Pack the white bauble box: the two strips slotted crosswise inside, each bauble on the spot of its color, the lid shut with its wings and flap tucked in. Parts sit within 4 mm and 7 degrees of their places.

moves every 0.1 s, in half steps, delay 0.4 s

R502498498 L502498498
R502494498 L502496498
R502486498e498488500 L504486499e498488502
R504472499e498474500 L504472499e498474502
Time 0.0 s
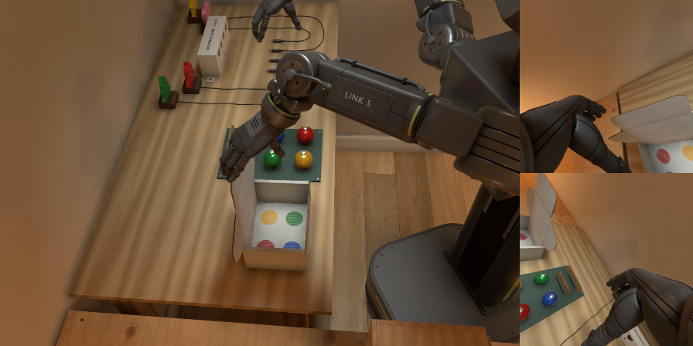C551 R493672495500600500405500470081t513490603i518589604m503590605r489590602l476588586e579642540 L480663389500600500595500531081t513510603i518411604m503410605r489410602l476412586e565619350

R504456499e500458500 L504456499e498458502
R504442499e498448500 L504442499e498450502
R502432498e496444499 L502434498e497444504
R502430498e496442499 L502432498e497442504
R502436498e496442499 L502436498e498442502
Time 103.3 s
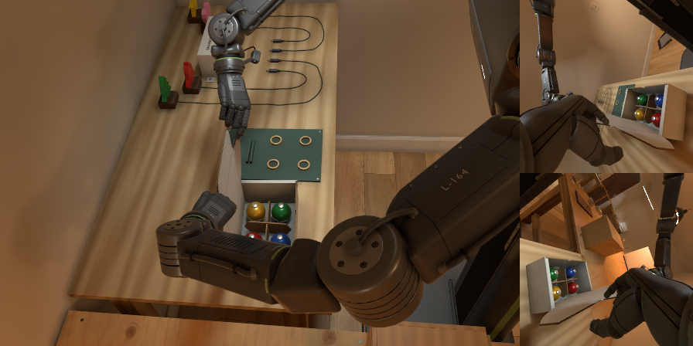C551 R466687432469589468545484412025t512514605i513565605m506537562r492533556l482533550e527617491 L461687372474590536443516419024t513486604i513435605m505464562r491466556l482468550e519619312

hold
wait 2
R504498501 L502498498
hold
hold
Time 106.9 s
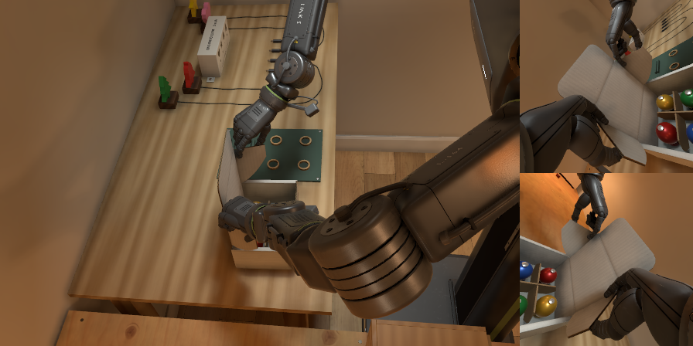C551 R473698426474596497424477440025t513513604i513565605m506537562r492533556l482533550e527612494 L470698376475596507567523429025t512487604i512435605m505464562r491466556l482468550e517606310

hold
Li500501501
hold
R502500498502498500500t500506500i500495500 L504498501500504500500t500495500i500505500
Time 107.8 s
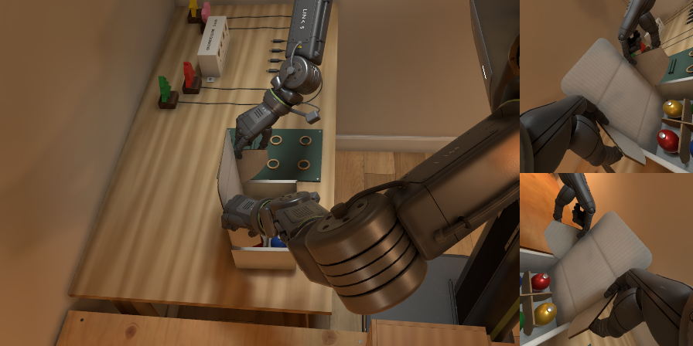C551 R474698424475597496418477447020t512517605i512562606m506537562r492533556l482533550e527614493 L471698378476597508574524437020t512484604i513438606m505464562r491466556l482468550e516606310

R509500491516460504500t501507499i500494500 L511500510485540506500i500506500
R509500491516460504500t501507499i500494500 L511500508485540506500t501495500i500506500
R509500491516458504500t502502499i501494500 L511500510485540506500t502500500i501507500
R509500491516458504500i501494500 L511500510485540506500i501507500
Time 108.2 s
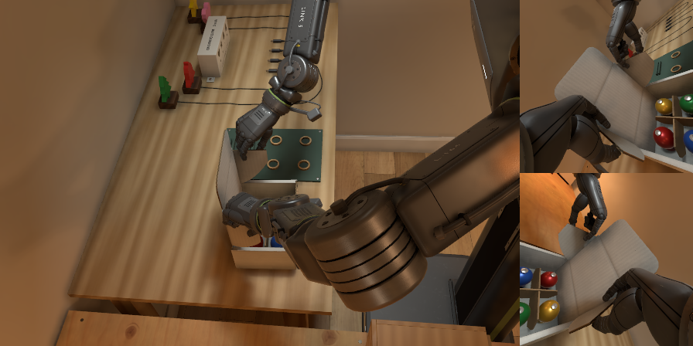C551 R475698424474597498428479434014t511520605i513556606m506537562r492533556l482533550e526611492 L472698379474596506561521424016t511482605i513444606m505464562r491466556l482468550e516605311

R509500491516458504500t501501500i501494500 L511502510485540506500i501507500
R511500491515460506500t501501500i501494500 L513502510485540506500i500507499
R511500491515460506500i501494499 L513500510485542506500t502492499i501505498r500500499
R512500489516460504500t501507499i500495498r500501499 L513500510485542506500t502487498i502507496m500500498r500500498l500499499
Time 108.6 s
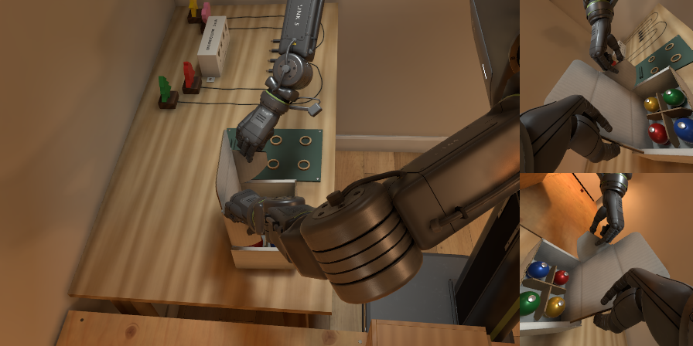C551 R476698422472596500446484418009t512522605i513549606m506537562r492533556l482533550e524607490 L473698380472596504542516411012t511482605i514452606m505464562r491466556l482468550e515603312

R510500489516460504500t501512497i501493496m500500497r500500498l500500498 L511500510485542508500t502484497i502508496m500500497r500500497l501500498
R509500491516460504500t502515496i502492496r500500497 L511500510487540508500l501499498
R509500491514462504500i501494497 L511500508487538506500t501490497i500505498m500500497r500500498l501499498
R509500495512468504500t501510497i501495498m500500497r500500498l501500498 L511500508489532505500t501495499i500502500m500500497r500500498l501500498
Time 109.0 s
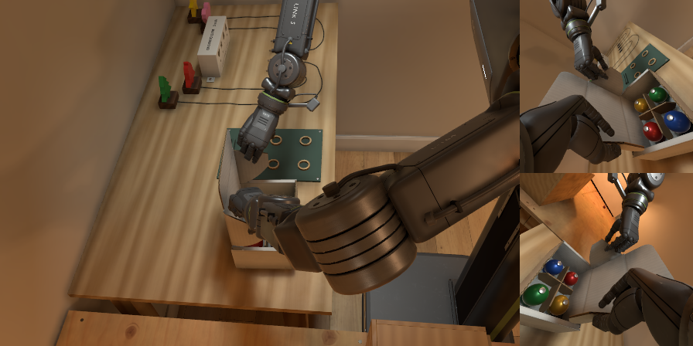C551 R477699421469595502466490406006t512521605i514542605m506537562r492533556l482533550e522604487 L475698381470595503520509403005t512479604i515460604m505464562r491466555l482467549e514602314

R507498495508476501500r500500498 L507498505492524503500r500500498l500500498
Ri501494498m500500497r500500498l501500498 L505498505t500495499m500500497r500500498l500500498
R504500499502494500500m500500497r500500498l500500498 Lt500495499r500500498l500500498
Rr500500498l500500498 Lt500496499i500501500m500499498r500499498l500499499
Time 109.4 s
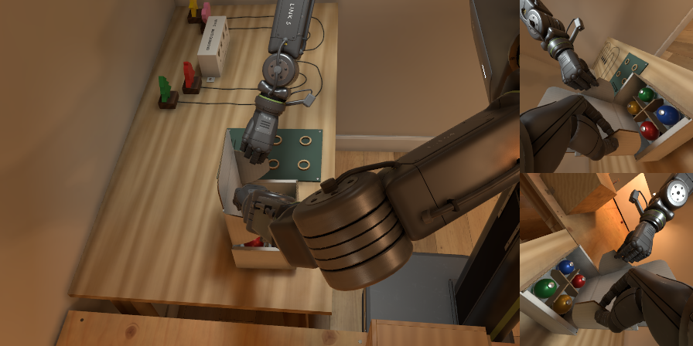C551 R478699419466594502489498401000t513527604i515539603m506537558r492533552l483533547e521602483 L476699382466594503497502400000t513474604i515462603m505464557r492466552l483467547e513602315

Rt500510497i500493497m500500498r500500498l500500498 Lm500499500r500499499
R504498501t500507499i500497499m500500498r500501498
R504498501t500504499i500499500l500501499 L504500501500500502500t499494499i500504498m500500501r500499500
R510504497501500506500m500500501l500501500 L510504503499500508500
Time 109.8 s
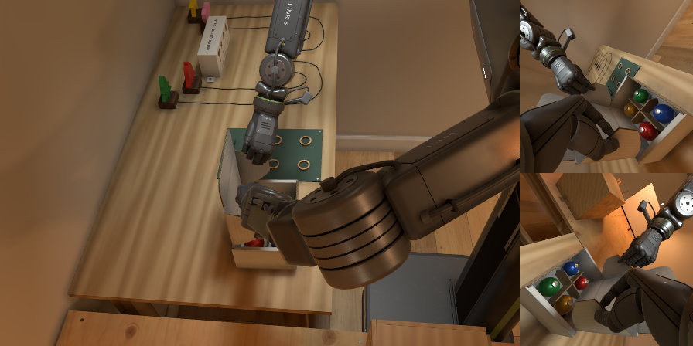C551 R478699419466594502493500400000t513527604i515538603m506537555r492533550l483533545e520601482 L476699383466594503493501400000t513475604i515462604m505463555r492466550l482467545e513602315

R517510494502500514500r499501500 L519510507500500516500t499493499i500504498
R528518490503500525500r499501501l500501501 L529518510501500524500t500493499l500500501
R534524486502500533500t500504499m500500501e504534503 L537526513502500531500t500491498i501505498e491510521
R538530489501498536500t500505499i501497499e509548509 L539532509501500536500t500490498i501507498l501500500e496528516
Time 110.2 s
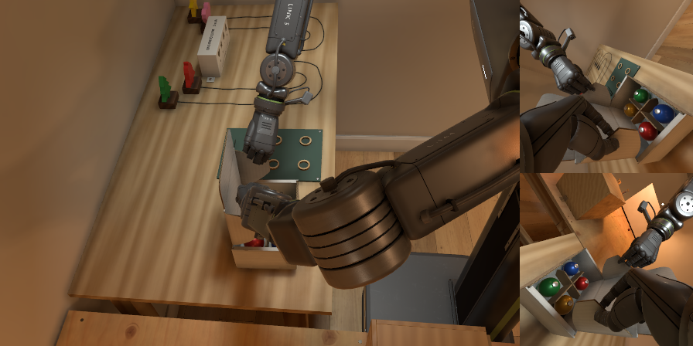C551 R479699419465594502493500400000t513526604i515539604m506537554r492534549l482534544e520601482 L476699383465594503493500400000t513475604i515463603m505463555r492465549l482466545e513602315

R540534491503498539500t500507498i501496498e516564516 L540536505503500539500t500490497i501508496m500500499r500499499l500500499e506548501
R537536493503500539500t500508498i501495497m500500499r500501499l500500499e527582526 L538538501503500539500t500489497i502510495m500500498r500499498l500499498e515564490
R535540495503500541500t500509498i501494497m500501498r500501498e537594527 L536542501503500539500t500487496i501510495e525580481
R533542496503500541500t500510497i501493496l500500498e545602526 L532544500503500541500t500485496i499508496m500499498e531590480
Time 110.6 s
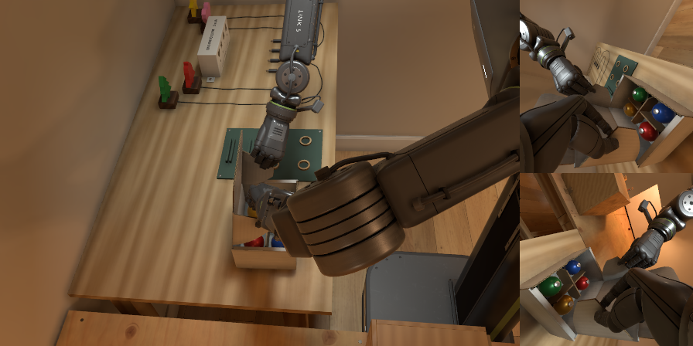C551 R483702417452587504493500400000t513526604i515539604m506537555r491535550l482535545e521606483 L481702384452587504493500400000t513474605i515462604m505463556r492465550l482466545e511602318

R531544496503500541500t500511497i501492496e551604523 L530546500503500541500e539594481
R527546498501500538500t500510497m500500499e556604518 L526548500503500541500r500500499e542596486
R523544497501500536500r500500499e559600510 L522546501501500536500e546592490
R518542498502500533500e554586503 L518544500502500533500i502511495l500500499e541582495
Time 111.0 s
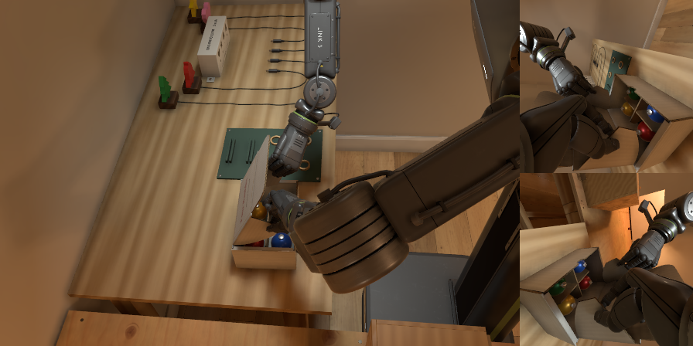C551 R488708416434575505493500400000t513527604i515539604m506538554r491536548l482535544e526619487 L486708384434575505493500400000t513475605i515463603m505463554r492464548l482465543e514613316

R514538498502500529500e549572497 L514540500502500529500e536570501
R512534500501500522500e541560493 L512536500501500522500e531558506
R510528499500500516500e533546492 L508530501502500516500e525546505
R504510501499500506500t499509498i501493497l500501500e518520500 L504512501499500506500e519522496
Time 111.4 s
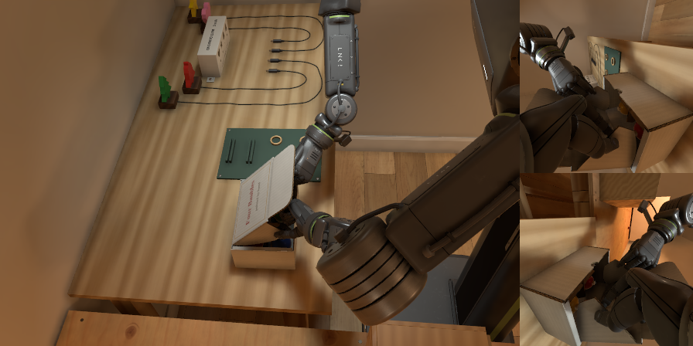C551 R491715415420560506493500400000t513527604i515539603m506538553r492536547l482535543e535635489 L489715384420560505493500400000t513474605i515462604m505462553r492464547l482465543e521627314

R500490502501500496500t499507498i501494497 L498492500499500496500e510500485
R494472503500500486500t499506499i501495498 L494472499498500486500e506478473
R490462503499500478500t499503499i500497499m500500501r500500501l501500501 L490464499499500478500
R487460504498500471500l501499502 L488458498500500472500
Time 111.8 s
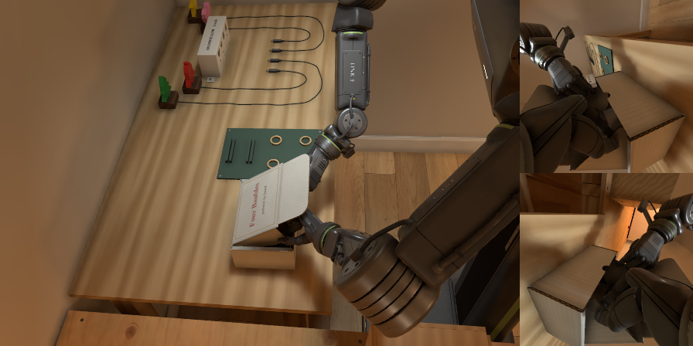C551 R492719415415552506493500400000t513527604i515539604m506538553r492536547l482535543e540643488 L490719384414551506493500400000t513474605i515463604m505462553r492464547l481465542e525635314

R487458506498500469500t499505498i501495498m500499502 L486458498500500470500
R487462506498500471500t499507498i501494497m500500501l500500501 L486462498498502471500
R489468505497498475500t500508498i501493497m500500499l500500499 L488468498499502476500
R494478503498498484500t500509498i501493497r500500499 L492478499498500482500
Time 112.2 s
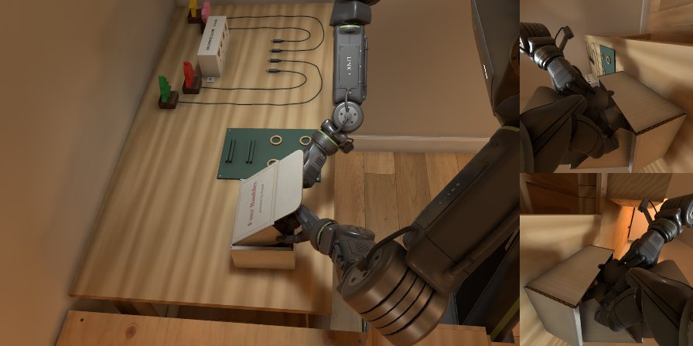C551 R491715416420560506493500400000t512526604i515540604m506538554r492536548l482535543e538637491 L489715384420560505494500400000t512474605i515463604m505462553r492464547l481465542e526631310

Rt500508498i501494497l500500499 L498488500499500490500
Rt499504499i500497499
Ri500498499m500500501r500500501l500500501 Lt500490498i501507497
Rm500500502 Lt500492498i501506498r500500501l501500501
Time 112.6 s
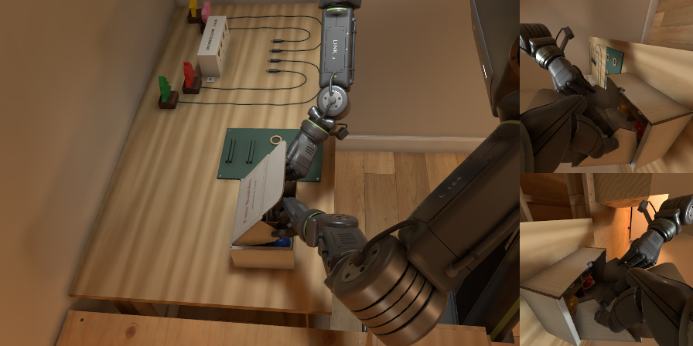C551 R489710417429571505493500400000t512527604i515539604m506538554r492536548l482535543e534629493 L487710383429570505493500400000t512474605i515463604m505462553r492464547l481465542e523623308

Rt499504499r500500502 Lt500493498i500504498m500501502
R502498502t499502500i500499500r500500501 L502498502t500496499i500502499m500500501l500500501
R503498504t500501500i500500501m500500499r500500499l500500499 Lt500499500i500499500m500500499r500500499l499500499
R503498508t500499500i500501500 Lt501500500m500499499r500500499
R503498510t500498500i500502500 L502498498t501500500i500497501l500500499
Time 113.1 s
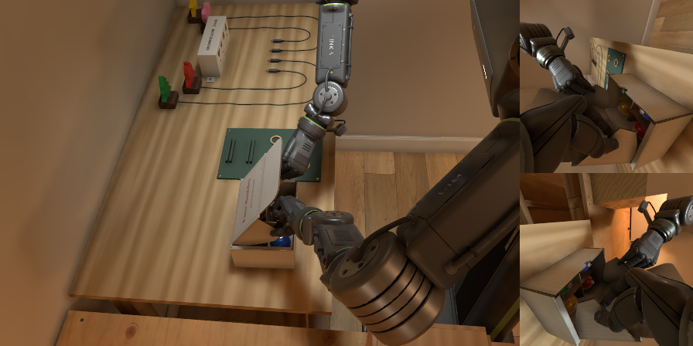C551 R489710417430572505493500400000t512526604i515539604m506538554r492536548l482535544e533628493 L486710383430572505493500400000t512474605i515463603m505462553r492464547l482465543e523622308

R502500512t500498500i500503500m500500499 L501500494t500501499
R502500512t500498499i499505500 L501500492t500501499i499495502
R503500510t500493499i498517501m500499503r500499502l500500502 L501500490t500506499i497483503m500501503r500500502l500500501
R503498510t501490499i498519501m500499506r500499504l500499503 L501498490t501512499i497478503m500500505r500501503l501502504
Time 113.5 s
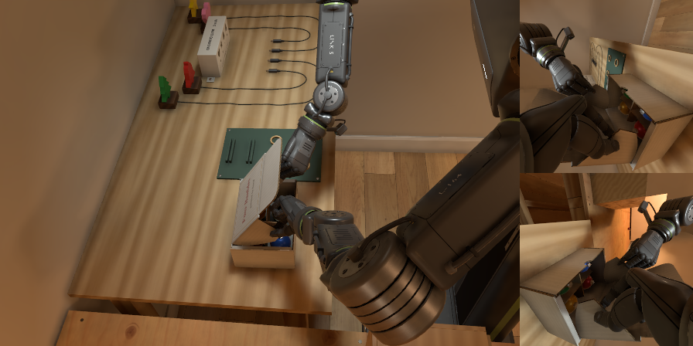C551 R489709418430572505493500400001t512524605i515539604m506538554r492536548l481535543e534628494 L487710383430572505493500400002t512477605i515464603m505462553r492464547l481465542e523622308

R505498511t501493500r500499503 L503498490t501516499i498477501m500500505r500502506l501501503
R511498510t500499500r500498503l501499504 L508496489501500496500t500510500i499481499m500500505r500500504l501502505
R523496509t500504501i500503500m499500502r500498503 L521494491500500488500t500503500i500489498m500500502r500501503l500500503
R542494506l501499503e505496511 L538492491499500476500t500497500i500496499m500500502r500500502
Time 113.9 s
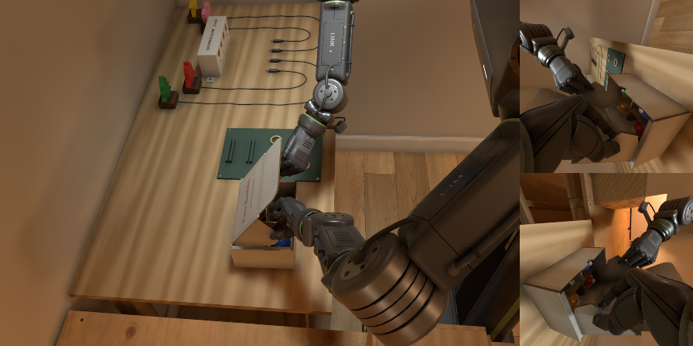C551 R489710419430572505493500400010t512519604i514547605m506537555r492535549l481535544e534628495 L486710382430572505493500400010t512481604i514456606m505462554r492464548l481465543e523622307

R558490502t500503500m500500502r500500502l500500501 L554488491498500467500t500495500m500501503l500500501
R571490499m500500502l500500501 L564486490497500459500t500495500r500500502l501501502
R577490496500506498500l500500501 L562486472497500459500
R578488490501514496500r500501501 L550488442497498463500l500500501
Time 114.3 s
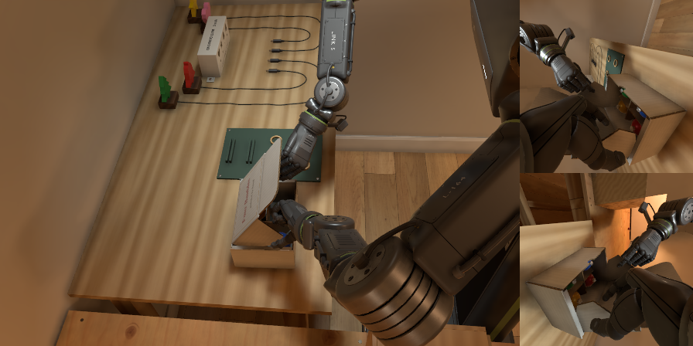C551 R491709421430572505493500400018t513517604i513559605m505536560r492533553l482533548e536628497 L488709380433574505493500400032t512492604i513434605m505462560r492466553l482467548e524620305

R575486482499524496500 L530490411498498469500
R574484474501530494500e503532478 L507490386500498474500
R565484464503532494500e495536463 L472488393499498476500r500500501
R556484457507528493500e487534448 L428482424500500474500e512478484
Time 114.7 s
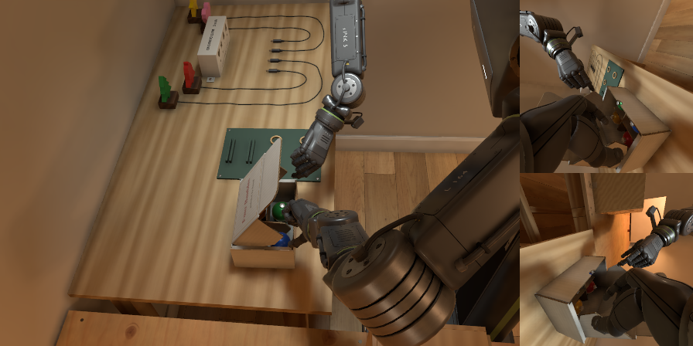C551 R503708420431572506491500400016t513519604i513559605m505536562r492533554l482533550e538629499 L499708376452587503493500400026t512487604i513435605m505463562r492466555l482467550e523613303

R545486454511524493500e488538442 L390476465498502471500e475492521
R537488452513518494500e498544443 L369474498496504469500e453510546
R530490456513514496500e503544448 L365472526494502467500e443526567
R524488459508510497500 L374472550496500467500e434534584
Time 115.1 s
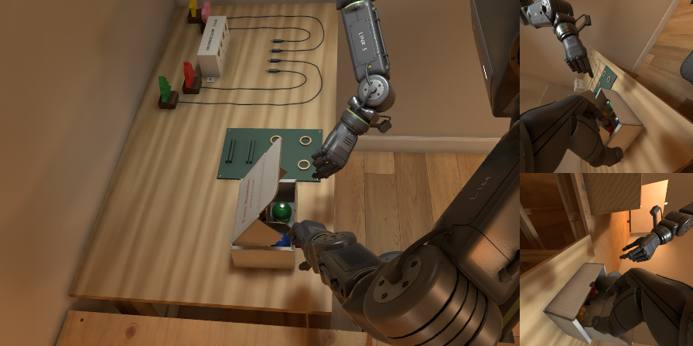C551 R514705415435574518475502403016t513519604i513559605m505536562r492534555l482533550e538634495 L496706360464593503494501400026t512487604i513435605m505463562r492466555l482467550e531608294

R519490464506508499500 L387472574496498467500e430540603
R512490469 L403476594498494467500
R507492475 L421478610494494469500
R503494480 L441482623488494472500
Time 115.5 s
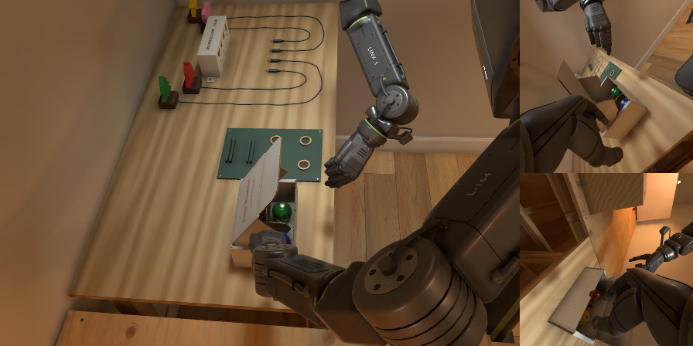C551 R518704409440575528467508406016t513519604i513559605m505536562r492534555l482533550e537641486 L478703361479598502492500400026t512487604i513435605m505463562r492466556l482467550e523610303

R502496486 L477488624477496477500
R503496490 L514496617466500483500
L539500598461502491500
L546502575464504495500
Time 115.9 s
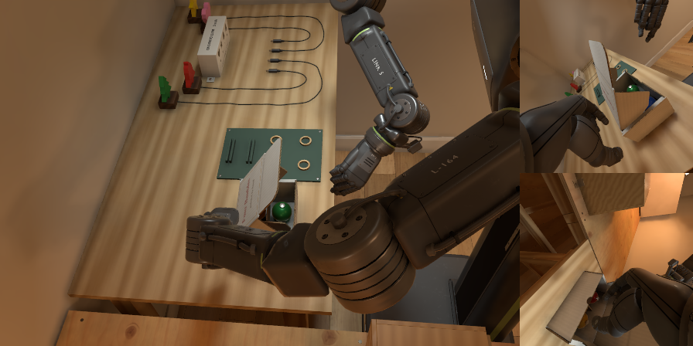C551 R520702404441574531464510407016t513519604i513559605m505536562r492534555l482533550e537643481 L463700375498600500495500400026t512487604i513435605m505463562r492466556l482467550e512616323

L538502549474504497500
L523500525484502498500
hold
hold
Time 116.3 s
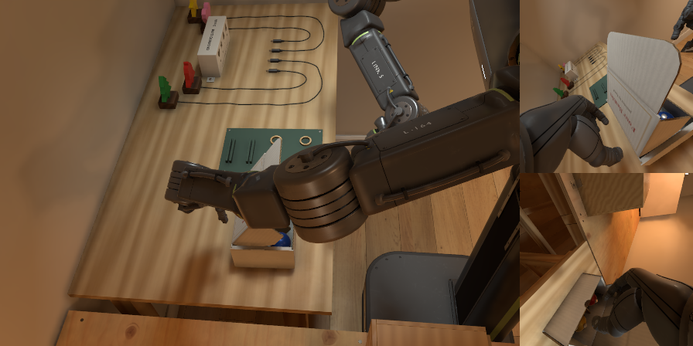C551 R520702402441574531464510407016t513519604i513559605m505536562r492534555l482533550e536643480 L464699392508598483494483402026t512487604i513435605m505463562r492466556l482467550e506612340

hold
hold
R498500502498506498500t500497500i500503500
R492502503495512493500t500494500i500506500
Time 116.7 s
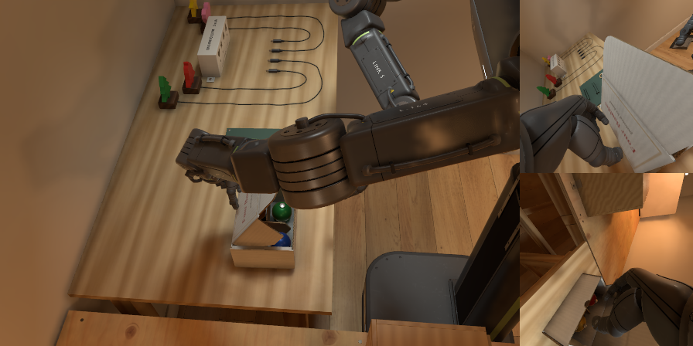C551 R520702402441574531464510407016t513519604i513559605m505536562r492534555l482533550e536643480 L468699397509596473493474404026t512487604i513435605m505463562r492466556l482467550e505611344

R483506506492524487500
R477510509488534482500
R470512510485544478500
R466514512483548474500e506508497
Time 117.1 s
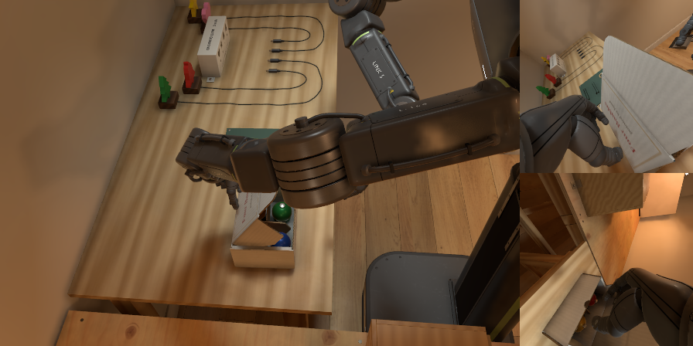C551 R520702402442575531463510408018t513518604i513561605m505536562r492534555l482533550e537644480 L468699396509596473493474404026t512487604i513435605m505463562r492466556l482467550e505611344

R464514511481552473500e504508497
R464514513481552473500
R464516513481552473500
R464516513482552471500
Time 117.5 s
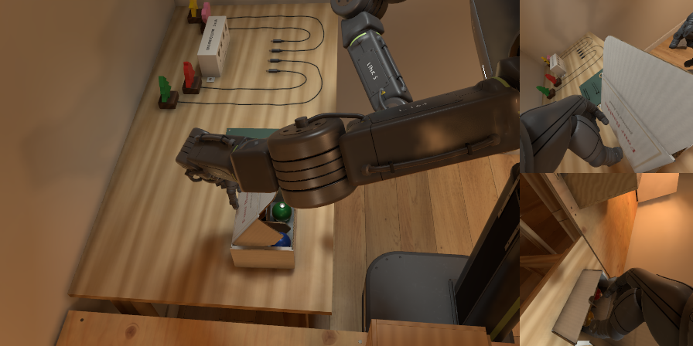C551 R516704404456582536447509415025t513513604i513565605m505536562r492534555l482533550e538646480 L468699396509596473493474404026t512487604i513435605m505463562r492466556l482467550e505611344

R462516515482552471500
R462516515482552471500
R461518517483550476500
R461524517485546478500
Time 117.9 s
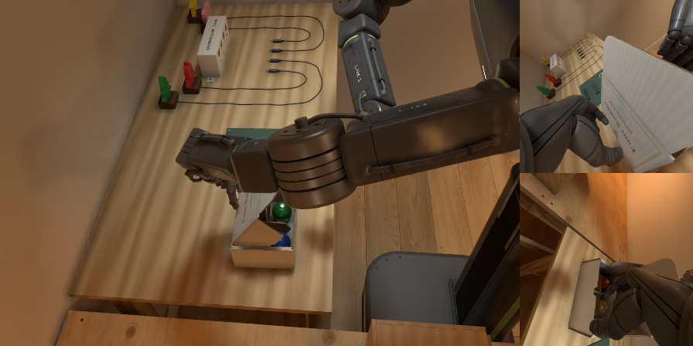C551 R510707406483592536425511435025t513513604i513565605m505536562r492534555l482533550e539647479 L468699396509596473493474404026t512487604i513435605m505463562r492466556l482467550e505611344

R459532517490534485500
R459542517493520491500e498500488
R468546514
R481548509
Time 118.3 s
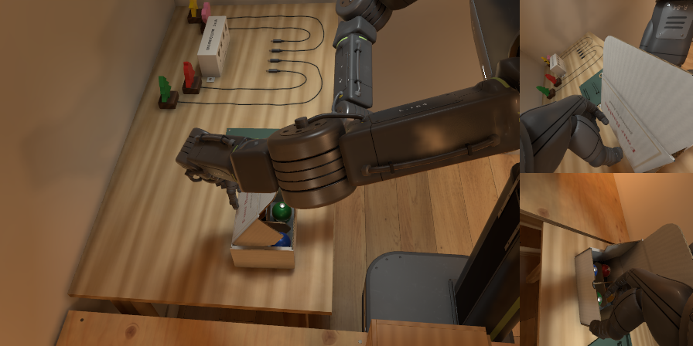C551 R504711408506596528412519457025t513513604i513565605m505536562r492534555l482533550e541649478 L468699396509596473493474404026t512487604i513435605m505463562r492466556l482467550e505611344

R491546505
R497542504
R502530502500500500500
R502516502
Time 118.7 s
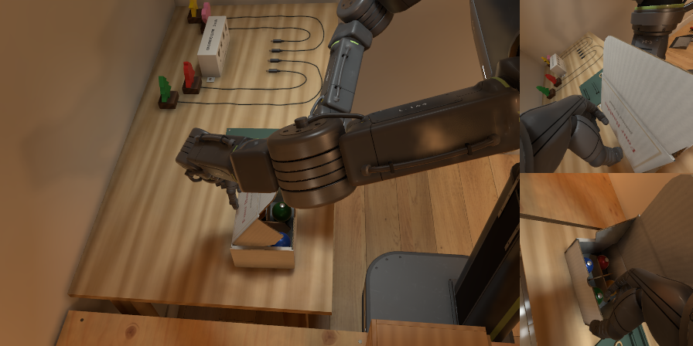C551 R499717410513596525409522464025t513513604i513565605m505536562r492534555l482533550e541649476 L468699396509596473493474404026t512487604i513435605m505463562r492466556l482467550e505610344

hold
hold
hold
R504506501
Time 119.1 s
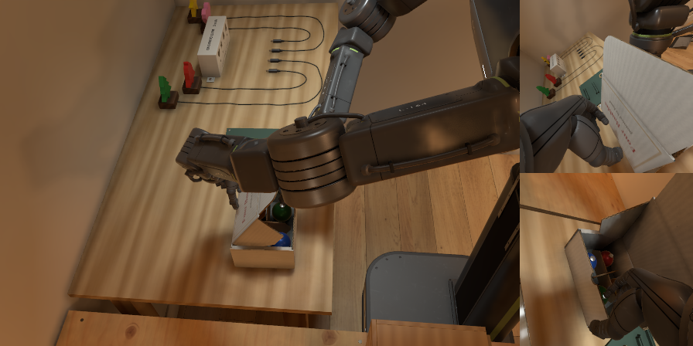C551 R498724411513596525409522464025t513513604i513565605m505536562r492534555l482533550e542651475 L468699396509596473493474404026t512487604i513435605m505463562r492466556l482467550e505610344

R504512501
R506518501
R504518501
R504516501
R500510500
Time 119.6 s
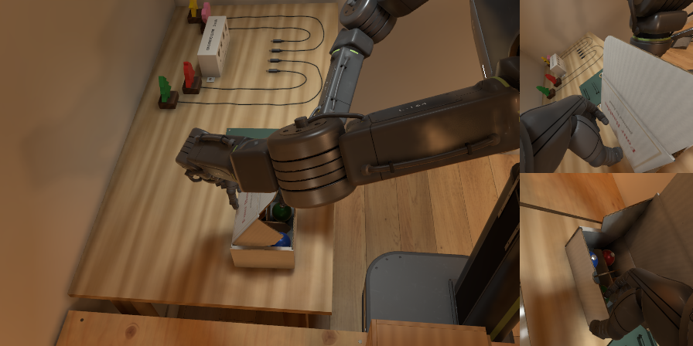C551 R498725411513596525409522464025t513513604i513565605m505536562r492534555l482533550e542651474 L468699396509596473493474404026t512487604i513435605m505463562r492466556l482467550e505610344

R498504502
R497500504
R497498504
R496498503
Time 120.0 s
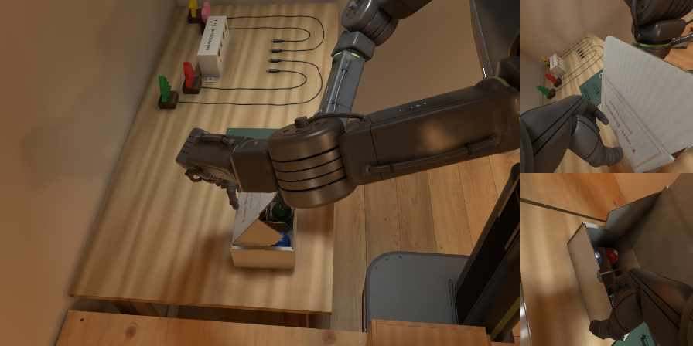C551 R499727411513596525409522464025t513513604i513565605m505536562r492534555l482533550e543652473 L468699396509596473493474404026t512487604i513435605m505463562r492466556l482467550e505610344

R496498503
hold
R502496500
R506494499
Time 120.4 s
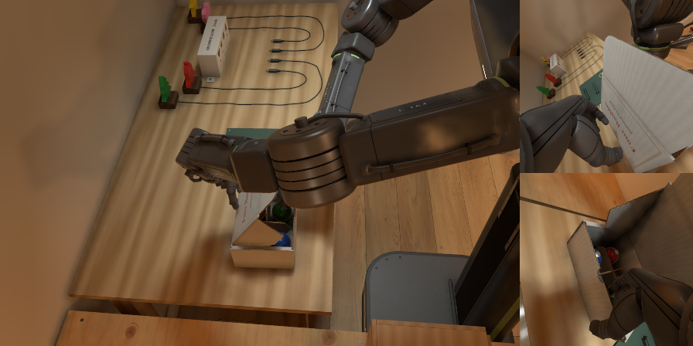C551 R498728411513596525409522464025t513513604i513565605m505536562r492534555l482533550e543652473 L468699396509596473493474404026t512487604i513435605m505463562r492466556l482467550e505610344

R509484493
R510478487500500502500
R506478471496502503500
R502484454493502505500
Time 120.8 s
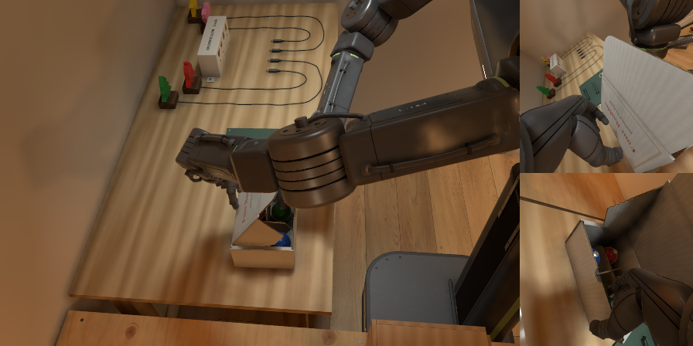C551 R497727412513596525409522464025t513513604i513565605m505536562r492534555l482533550e543652474 L468699396509596473493474404026t512487604i513435605m505463562r492466556l482467550e505610344

R500490439489502505500
R499494431489502507500e494506453
R499496429489502507500e495506451
R499498433489502507500e497506449
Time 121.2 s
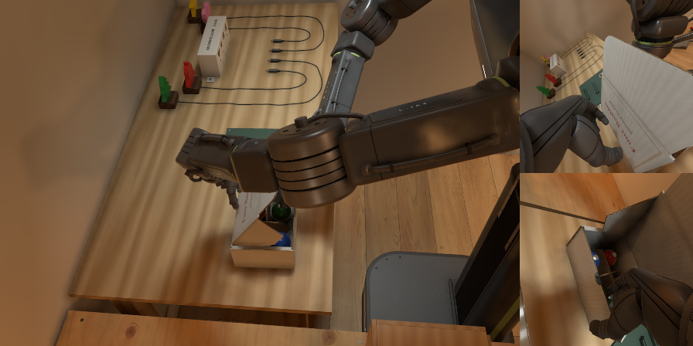C551 R498725409512596524409520464025t513513604i513565605m505536562r492534555l482533550e542652472 L468699396509596473493474404026t512487604i513435605m505463562r492466556l482467550e505610344

R500502443491502505500e498506453
R500504456
R502506474
hold
